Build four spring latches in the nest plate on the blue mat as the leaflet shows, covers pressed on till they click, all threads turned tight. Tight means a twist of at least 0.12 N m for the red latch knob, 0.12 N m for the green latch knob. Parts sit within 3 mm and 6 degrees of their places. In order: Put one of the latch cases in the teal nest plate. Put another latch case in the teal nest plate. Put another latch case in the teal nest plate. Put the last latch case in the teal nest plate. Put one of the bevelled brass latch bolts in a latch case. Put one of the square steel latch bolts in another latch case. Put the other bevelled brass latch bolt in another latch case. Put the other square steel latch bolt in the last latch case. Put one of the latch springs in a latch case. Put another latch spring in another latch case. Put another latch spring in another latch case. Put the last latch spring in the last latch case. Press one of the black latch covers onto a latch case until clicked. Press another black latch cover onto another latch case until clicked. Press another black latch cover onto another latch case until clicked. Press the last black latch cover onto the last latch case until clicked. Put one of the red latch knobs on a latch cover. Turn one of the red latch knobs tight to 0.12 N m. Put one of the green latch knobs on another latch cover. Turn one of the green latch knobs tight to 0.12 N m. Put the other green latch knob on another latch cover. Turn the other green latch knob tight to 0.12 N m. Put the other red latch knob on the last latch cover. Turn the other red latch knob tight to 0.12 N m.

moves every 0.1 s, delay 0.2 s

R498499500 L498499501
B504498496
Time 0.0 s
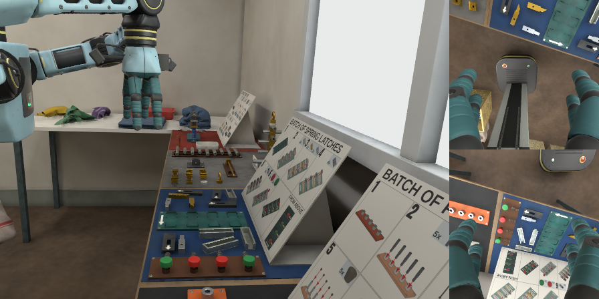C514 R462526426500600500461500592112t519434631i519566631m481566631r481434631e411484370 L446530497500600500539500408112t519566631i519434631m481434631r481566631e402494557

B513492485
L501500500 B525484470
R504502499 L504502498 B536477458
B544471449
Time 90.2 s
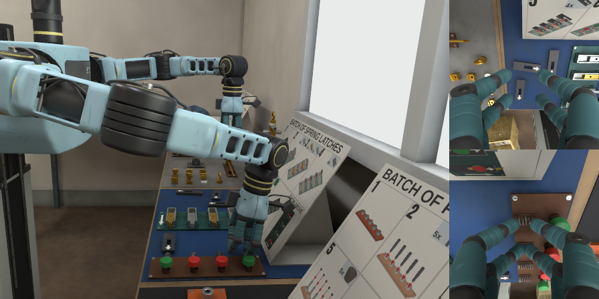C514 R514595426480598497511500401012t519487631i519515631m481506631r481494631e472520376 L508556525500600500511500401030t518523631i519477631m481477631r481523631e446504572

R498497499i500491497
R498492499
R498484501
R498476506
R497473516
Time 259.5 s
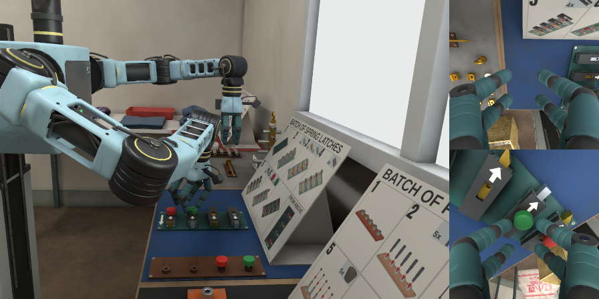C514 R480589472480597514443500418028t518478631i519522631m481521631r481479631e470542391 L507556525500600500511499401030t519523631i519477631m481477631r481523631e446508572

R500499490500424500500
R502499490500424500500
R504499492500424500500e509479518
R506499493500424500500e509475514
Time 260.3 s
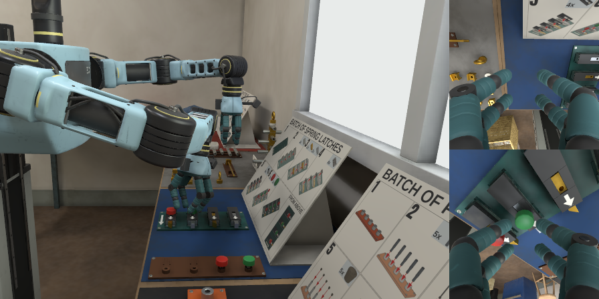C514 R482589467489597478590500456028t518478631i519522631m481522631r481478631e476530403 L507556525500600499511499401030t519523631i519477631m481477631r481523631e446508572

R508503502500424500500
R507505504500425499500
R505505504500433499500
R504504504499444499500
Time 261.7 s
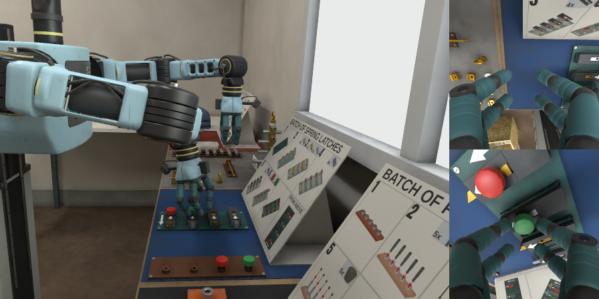C514 R488592468523597489542500591027t518478631i519522631m481522631r481479631e478521400 L507556525500600499511499401030t519523631i519477631m481477631r481523631e446508572

R498499498500514500500t500499500m500496500
R497499496501528500500t500502499i500495498m500497499r500504498
R495500495501546500500t500508497i500485495m500489496r500511495
R494500494500561500500t500514495i500478491m500482492r500518491
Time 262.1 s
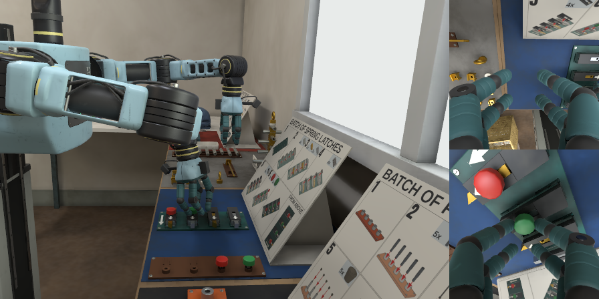C514 R488592468522597489545500589021t518482631i519519631m481517631r481484631e478521400 L507556525500600499511499401030t519523631i519477631m481477631r481523631e446508572

R492500495500570500500t500515494i500477490m500482491r500518491
R490499496500574500500t500515494i500477490m500487494r500513494
R489499497500576500500t500515494
R489499499500576500500e495519500
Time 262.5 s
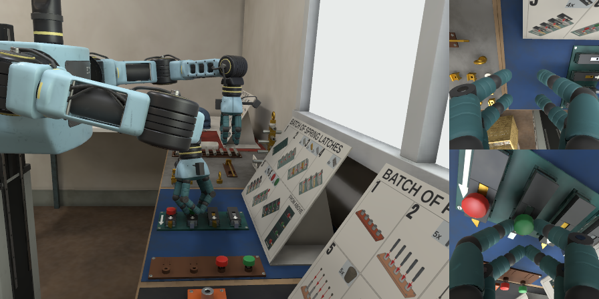C514 R486592466511597479589500546018t518482631i519517631m481507627r481495626e478525403 L507556525500600499511499401030t519523631i519477631m481477631r481523631e446508572

R489500501500577500500
R490500503500577500500
R492500505500577500500
R493500506500576501500
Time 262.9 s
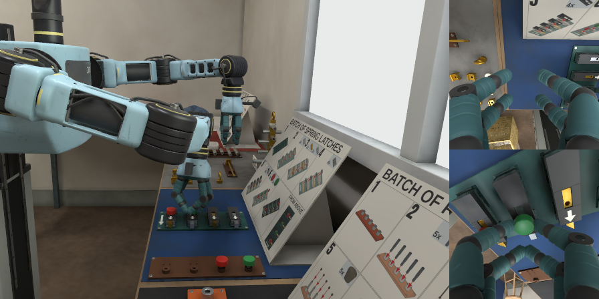C514 R483592466493597477596500473018t518483630i519517631m481507627r481495627e476530403 L507556525500600499511499401030t519523631i519477631m481477631r481523631e446508572

R495500507500576501500
R497500508500577501500
R499500508500577501500
R501500508500577500500
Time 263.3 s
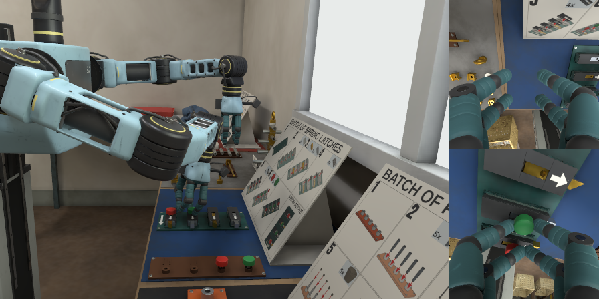C514 R480592469477597493532501405018t518483630i519517631m481507627r481495627e474535398 L507556525500600499511499401030t519523631i519477631m481477631r481523631e446508572

R503500508500577500500
R505500507500577501500
R506499505501577501500
R508499504501577501500
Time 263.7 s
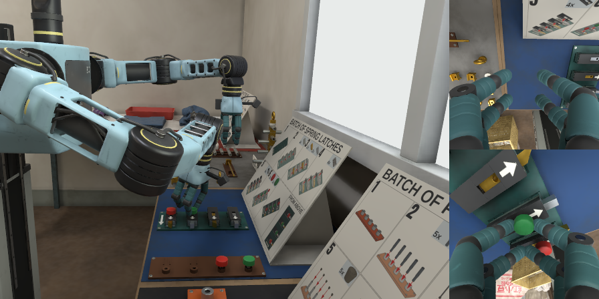C514 R480592472479597510458500409018t518483630i519517631m481507627r481495627e471539391 L507556525500600499511499401030t519523631i519477631m481477631r481523631e446508572

R508499502501577500500
R508500500501576500500e490517497
R508499498501576500500
R508500496501575500500
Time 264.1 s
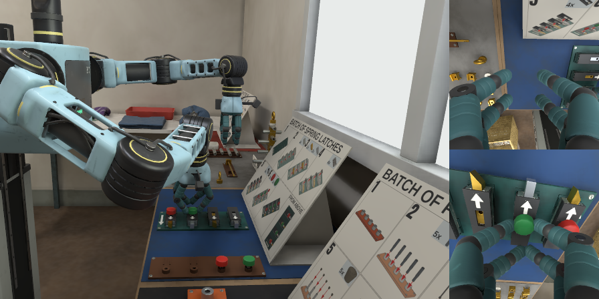C514 R483592474494597523404500474018t518483630i519517631m481507627r481495627e468543387 L507556525500600499511499401030t519523631i519477631m481477631r481523631e446508572

R506499495501567500500
R504500495500555500500
R502500497500536500500
R501500498500519500500
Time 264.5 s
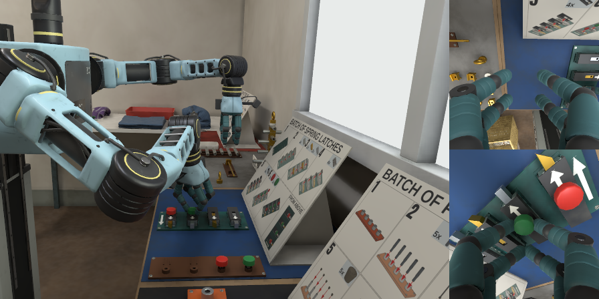C514 R487592473515597519422500562018t518483630i519517631m481507627r481495627e465549388 L507556525500600499511499401030t519523631i519477631m481477631r481523631e446508572

Rt501513495i499480492m500492496r500508496
Rt501508498i499487496m500498500r500501500
Rt500507499i499489497m500500501r500499501
Rt500507498
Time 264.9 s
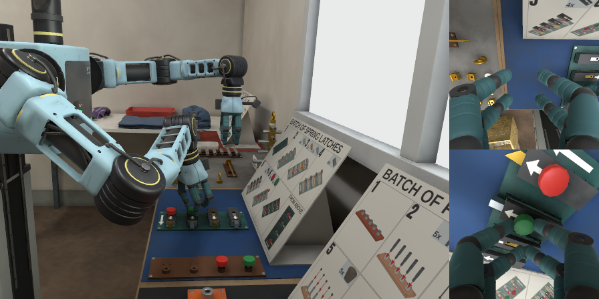C514 R488592472520597514445500583018t518483630i519517631m481507627r481495627e464551390 L507556525500600499511499401030t519523631i519477631m481477631r481523631e446508572

R499500499500499500500t500504499i500494499
R499500500500498500500t500500499i500499500m500499499r500501499
R498499501500490500500t500498499i500502499m500501499r500499499
R497497502500478499500t500496499i500504499m500504499r500497499
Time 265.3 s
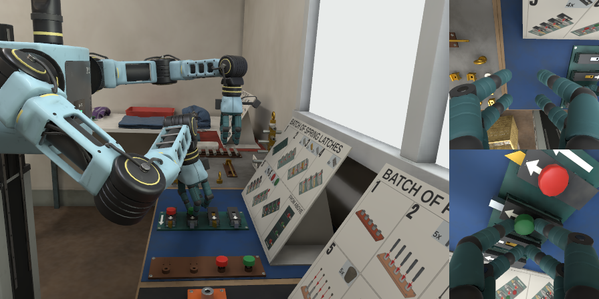C514 R488592472520597514445500583019t518483631i519518631m481508629r481494628e464551390 L507556525500600499511499401030t519523631i519477631m481477631r481523631e446508572

R496495503500461499500t500497500
R494493503500445500500m500503500r500497500
R492493503500434500500t500500501i500501501m500508502r500491503
R491494502501428500500m500509502r500489503
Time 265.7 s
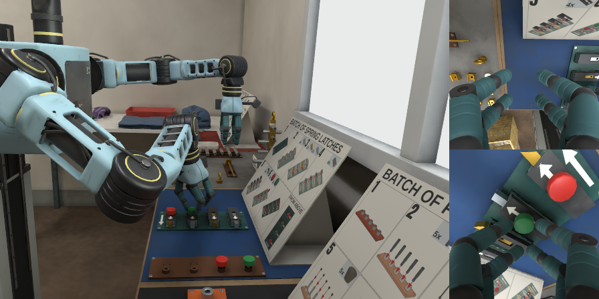C514 R487591473518597517429501570026t518479630i519521631m481511628r481492627e465549389 L507556525500600499511499401030t519523631i519477631m481477631r481523631e446508572

R490496500501425500500t500500501m500509502r500489503
R490497498501424500500t500499500m500506502
R491498496500424500500r500496501
R491499495500424500500
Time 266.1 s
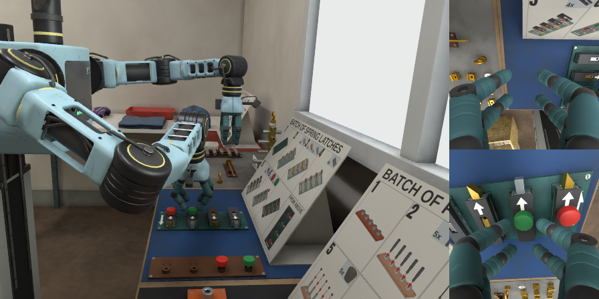C514 R484590474498597524401500489028t518478631i519522632m481519630r481481630e468544387 L507556525500600499511499401030t519523631i519477631m481477631r481523631e446508572

R492499494500424500500
R494499492500424500500r500499500
R496499491500424500500
R498499490500424500500
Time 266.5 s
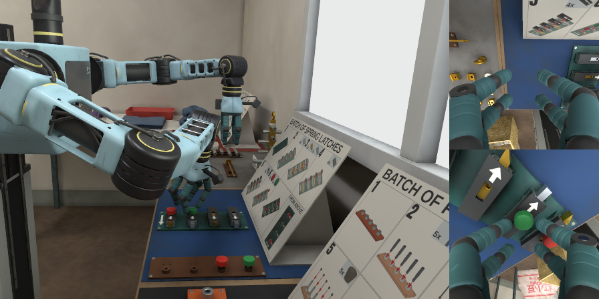C514 R481589473480597514443500418028t518478631i519522632m481522631r481479631e471539390 L507556525500600499511499401030t519523631i519477631m481477631r481523631e446508572

R499499490500424500500
R501499490500424500500
R503499491500424500500
R505499492499424500500
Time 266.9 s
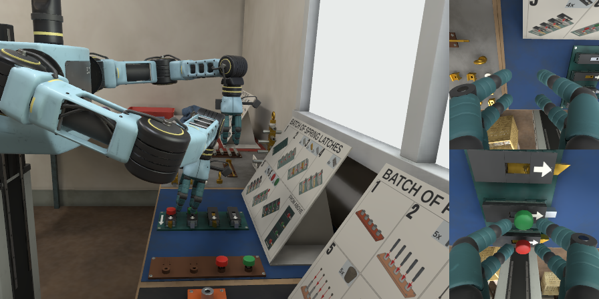C514 R480589469477597494525500403028t518478631i519522632m481522631r481478631e474535397 L507556525500600499511499401030t519523631i519477631m481477631r481523631e446508572

R507499493499424500500
R508499495499424500500
R509500497500424500500
R508500499500424500500
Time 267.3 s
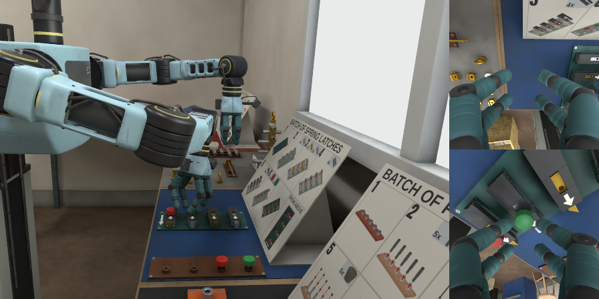C514 R482589466490597478590500456028t518478631i519522632m481522631r481478631e476530402 L507556525500600499511499401030t519523631i519477631m481477631r481523631e446508572

R508502501500424500500
R508504503499424500500
R507505504499429500500
R505506505499437500500
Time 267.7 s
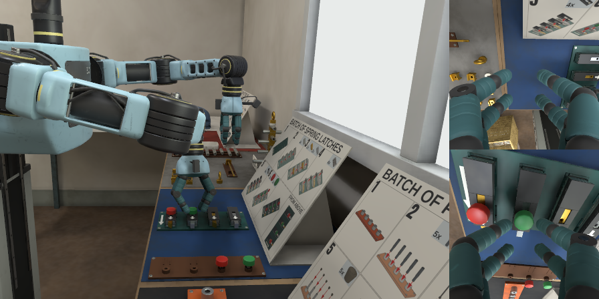C514 R486590466510597478592500539028t518478631i519522632m481522631r481478631e478525403 L507556525500600499511499401030t519523631i519477631m481477631r481523631e446508572

R502504504500453500500
R501502502500472500500
hold
hold
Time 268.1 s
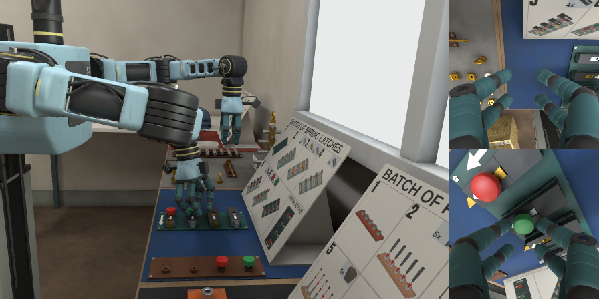C514 R488592468521597487552500586028t518478631i519522632m481522631r481478631e478521400 L507556525500600499511499401030t519523631i519477631m481477631r481523631e446508572

R499500499
hold
Rt500506500i500494499m500495500r500505500
Rt500510500r500510500
Rt500505500i500494499m500495500
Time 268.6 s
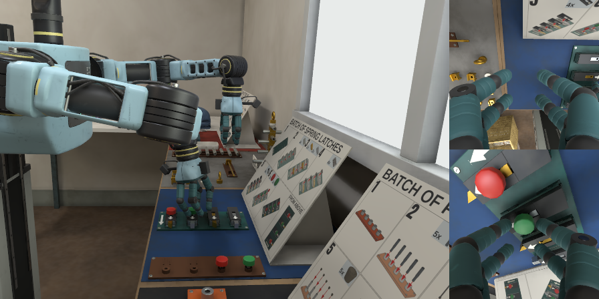C514 R488592468522597489542500591028t518478631i519522632m481522631r481478631e478521400 L507556525500600499511499401030t519523631i519477631m481477631r481523631e446508572

R499499499500501500500t500499500i500499500m500495500r500504500
R499500499500504500500m500495500r500503500
R498500498500515500500t500507498i500492498m500493498r500506498
R497500496501528499500t500519493i500475489m500478489r500522489
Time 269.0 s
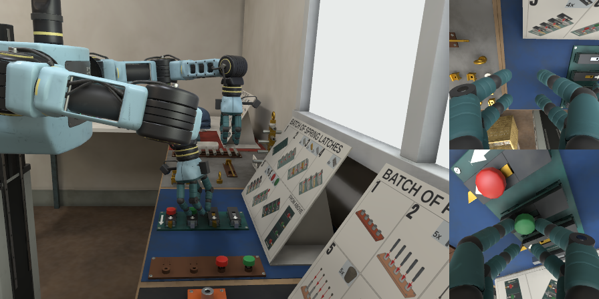C514 R488592468522597489543500590022t518481631i519520631m481516631r481486631e478521400 L507556525500600499511499401030t519523631i519477631m481477631r481523631e446508572

R495499495501545499500t500528486i500462477m500467478r500534477e498513508
R494499495500558500500t500529484i500458472m500468476r500532476
R492499495500566500500m500471478r500529478
R492500496500569500500i500458472m500472479
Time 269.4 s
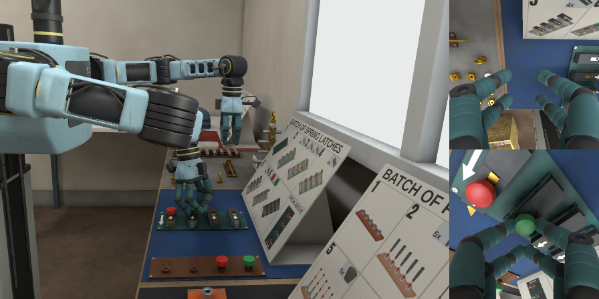C514 R487592467518597483571499571017t518485630i519518631m481506627r481496627e478523401 L507556525500600499511499401030t519523631i519477631m481477631r481523631e446508572

R491500497500571500500
R490500499500571500500
R490499501500572500500
R491499502500572500500
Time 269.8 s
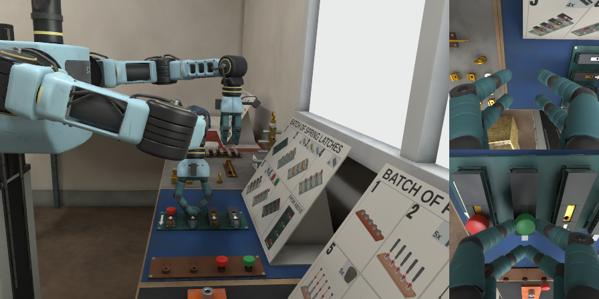C514 R484592466503597476599500511017t518485630i519518631m481506627r481496627e477528404 L507556525500600499511499401030t519523631i519477631m481477631r481523631e446508572

R492500504500572500500
R493500505500571500500
R495500506500571500500
R496499507500572500500
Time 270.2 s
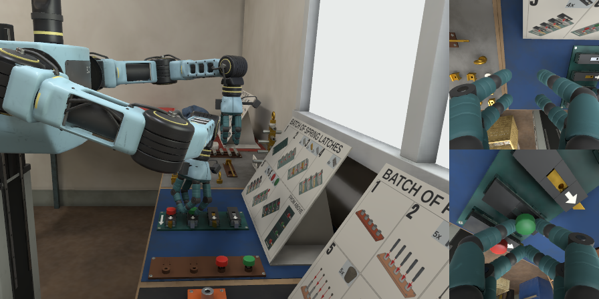C514 R481592467482597484569500428017t518485630i519518631m481506627r481496627e475533402 L507556525500600499511499401030t519523631i519477631m481477631r481523631e446508572

R498499507500572500500e491516481
R500499508500572501500
R501500507500572501500
R503500507500572500500
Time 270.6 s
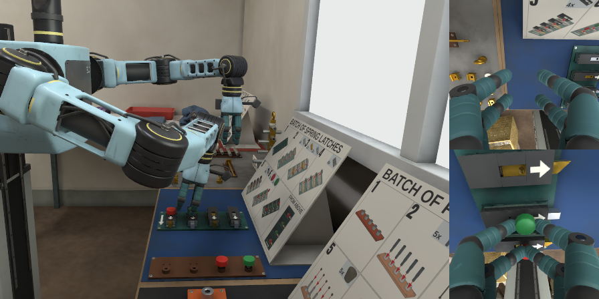C514 R480592471476597501496500400017t518485630i519518631m481506627r481496627e473537397 L507556525500600499511499401030t519523631i519477631m481477631r481523631e446508572

R504500506500572500500
R506499504501572500500
R507499503501572500500
R507500501501570500500
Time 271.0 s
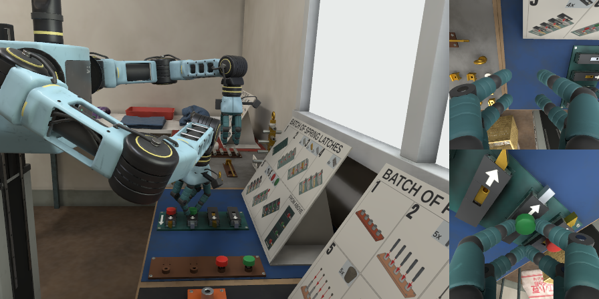C514 R481592473483597516431500427017t518485630i519518631m481506627r481496627e470541390 L507556525500600499511499401030t519523631i519477631m481477631r481523631e446508572

R506500500501563500500
R505499499501554500500
R504500498500545500500
R503499498500538500500
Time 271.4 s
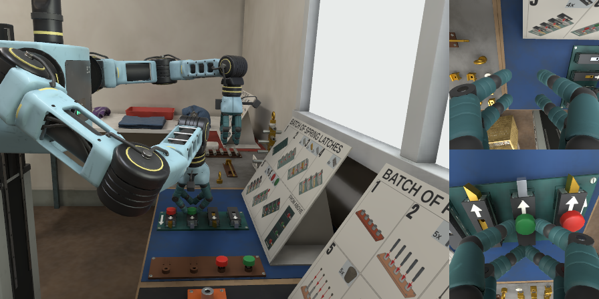C514 R484592474500597525400500497017t518485630i519518631m481506627r481496627e467545387 L507556525500600499511499401030t519523631i519477631m481477631r481523631e446508572

R502500498500531500500
R502499499500526500500
R501499499500520500500
R500500499500514500500
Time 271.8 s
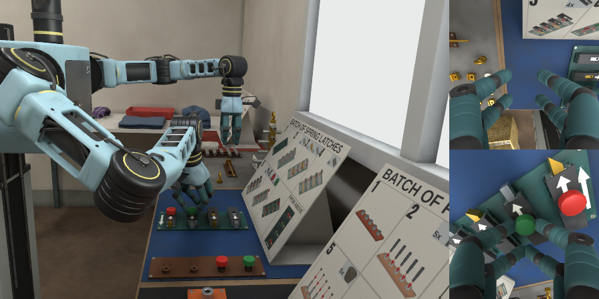C514 R486592474511597522411500545017t517485630i519518631m481506627r481496627e465548387 L507556525500600499511499401030t519523631i519477631m481477631r481523631e446508572

R500500499500510500500
R499499500500497500500
hold
Ri499459473
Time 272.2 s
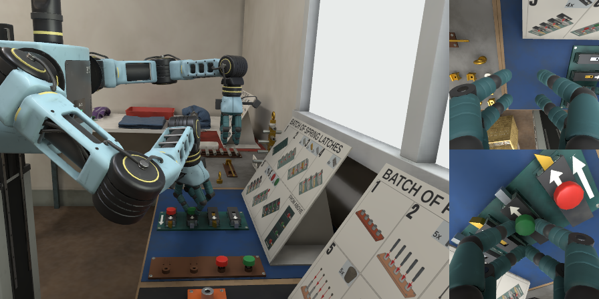C514 R487592473514597520418500558017t516485630i519518631m481506627r481496627e464549388 L507556525500600499511499401030t519523631i519477631m481477631r481523631e446508572

Ri499459473
Rt502527486i498459473
R499499500500502500500i498459473
R499499499500504500500i498459473
R499499499500505500500i498458472
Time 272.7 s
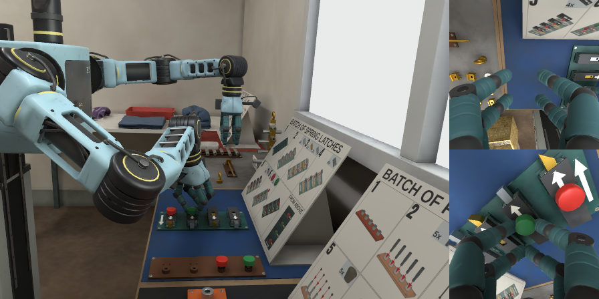C514 R486592474513597521415500553017t517485630i519518631m481506627r481496627e465549387 L507556525500600499511499401030t519523631i519477631m481477631r481523631e446508572

Ri498458472
Ri498458472
Ri498459472
Rt502528485i498459472
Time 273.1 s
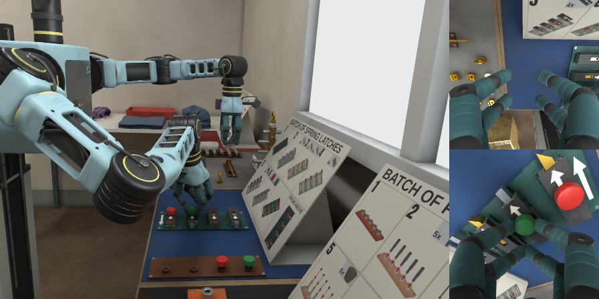C514 R486592473514597521417500556017t517485630i519518631m481506627r481496627e465549388 L507556525500600499511499401030t519523631i519477631m481477631r481523631e446508572

Ri498459472
Rt501523489i498465480m500476484r500524484
Rt501509497i499485495m500490495r500510495
Rt500499500i500501500m500501500r500499500
Rt500497500i500503500m500503500r500497500
Rt500496500i500505500m500504500r500495500
Rt501494500i500506500m500510502r500488502
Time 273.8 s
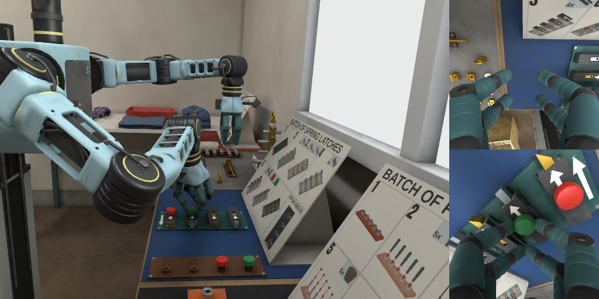C514 R486592473514597521417500556020t517483631i519519631m481507628r481495628e465549388 L507556525500600499511499401030t519523631i519477631m481477631r481523631e446508572

Rt502494500m500512503r500487503
Rt502497500i500501500m500511503r500488503
Rt501500500i500499500m500508502r500492502
Ri500498500r500495501
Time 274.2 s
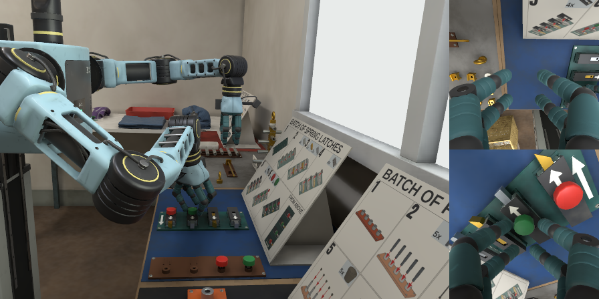C514 R486592473514597520418500557032t518476631i519525631m481517630r481484629e465549388 L507556525500600499511499401030t519523631i519477631m481477631r481523631e446508572

hold
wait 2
R500494499
R500489498500499500500
R504484491500492500500
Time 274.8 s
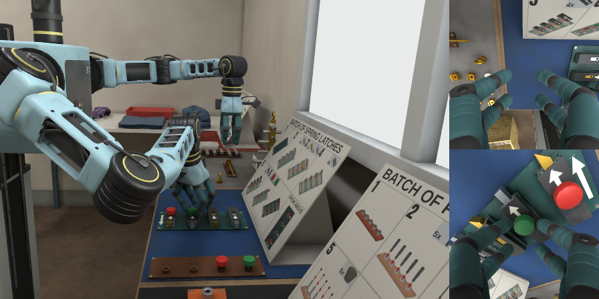C514 R486592473514597520418500557030t519477631i519523631m481522631r481478631e465549388 L507556525500600499511499401030t519523631i519477631m481477631r481523631e446508572

R508483481500482500500
R515484468500469500500r500499500
R520487457500457500500
R525489448500446500500
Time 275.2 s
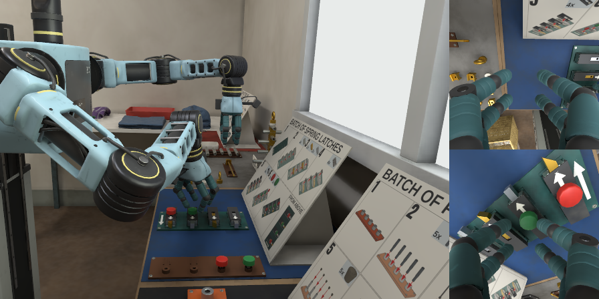C514 R487589472513597521415500553030t519477631i519523631m481522631r481478631e465547385 L507556525500600499511499401030t519523631i519477631m481477631r481523631e446508572

R528490443500439500500
R529492440500435500500
R530495439501434500500
R530499439501433500500
